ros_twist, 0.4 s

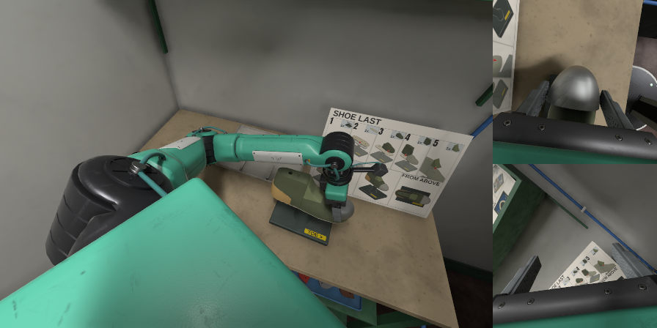R 607 -243 381, 91 40 7, 34 -67 -66, 110. L 516 101 150, 14 -30 -94, -92 -40 -1, 78. Base. Head 47 49. Camera 107 57 692, 44 48 -76, 73 -68 0

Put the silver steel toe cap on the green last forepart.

right_twist: {linear: {x: 0.001, y: 0.000, z: 0.000}, angular: {x: 0.00, y: 0.00, z: 0.00}}
right_gripper: {position: 0.110}
left_twist: {linear: {x: -0.010, y: -0.003, z: -0.024}, angular: {x: 0.00, y: 0.00, z: 0.00}}
left_gripper: {position: 0.069}
cmd_vel: {linear: {x: 0.000, y: 0.000}, angular: {z: 0.000}}
head: {pan: 0.00, tilt: 0.00}
